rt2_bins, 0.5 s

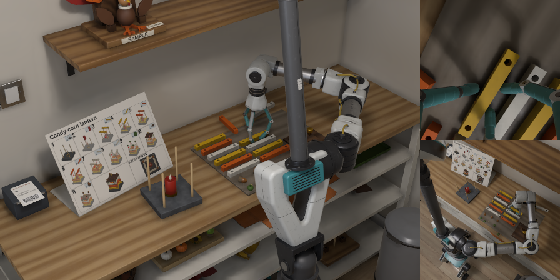R 589 -248 24, 0 0 -100, -100 -6 0, 35, tips 0 -24 199, 20 12 199, -21 12 199. Base. Camera -1100 1053 1482, 69 -45 -57, -54 -84 0

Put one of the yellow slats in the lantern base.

0 128 128 128 128 128 128 211 128 161 114 90 106 107 166 105 107 128 128 128
